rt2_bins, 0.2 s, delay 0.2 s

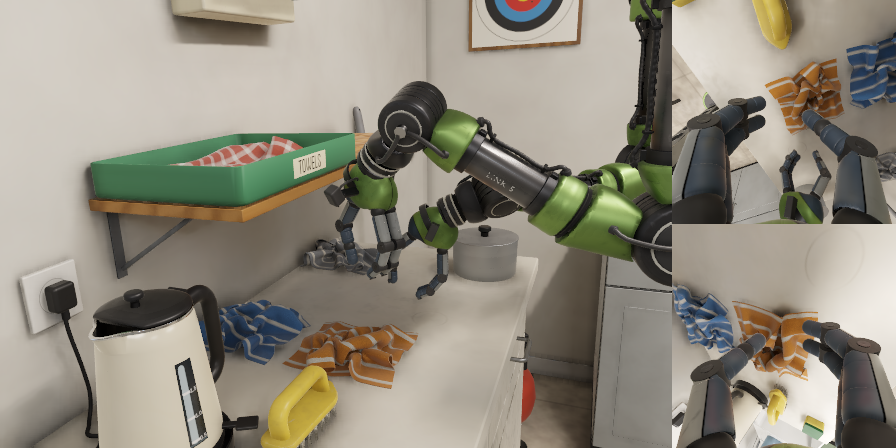R 457 45 101, 39 15 -91, -90 -14 -41, 40, tips 0 -29 146, 12 28 146, -12 28 146. L 454 245 210, 11 1 -99, 90 -42 9, 40, tips 0 29 145, 12 -28 146, -12 -28 146. Base. Camera 136 955 482, 44 -86 -26, -89 -44 -5

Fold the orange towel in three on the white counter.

0 126 131 127 124 144 122 174 128 128 128 128 128 128 128 128 128 126 127 111 128 133 136 174 128 128 128 128 128 128 128 128 128 128 128 128
